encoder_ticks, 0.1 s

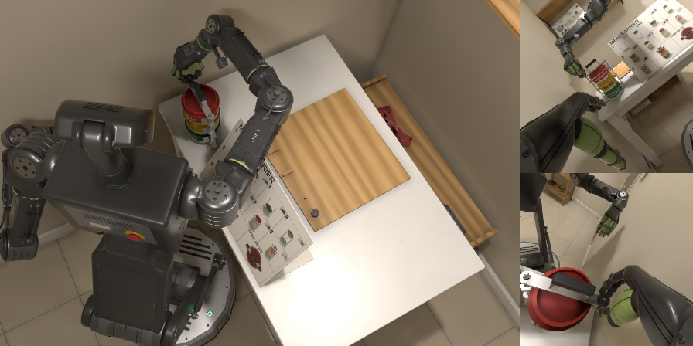R joints 82 15 -86 63 118 -77 -76, 497 9 227, 0 0 -100, -48 88 0, 19, tips 14 30 124, 24 63 126, 6 64 125, -10 41 58, -21 40 53. L joints -34 12 38 132 86 -85 -66, 233 252 144, 21 -31 -93, -55 75 -37, 96, tips 15 12 123, 21 -106 124, 4 -106 125, -13 -107 122, -28 -104 102. Torso joints 471. Base. Camera -356 -372 1650, 39 6 -92, 24 -97 4
2979,2216,1071,2764,3386,1171,1189,19,14,30,124,24,63,126,6,64,125,-10,41,58,-21,40,53,1656,2186,2482,3555,3026,1082,1297,96,15,12,123,21,-106,124,4,-106,125,-13,-107,122,-28,-104,102,471,0,0,2048

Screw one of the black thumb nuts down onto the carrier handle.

2991,2314,1033,2946,3296,1383,1528,4,16,40,122,23,56,124,6,58,123,-10,42,56,-21,41,52,1657,2187,2482,3554,3026,1082,1298,96,15,12,123,21,-106,124,4,-106,125,-13,-107,122,-28,-104,102,470,0,0,2048
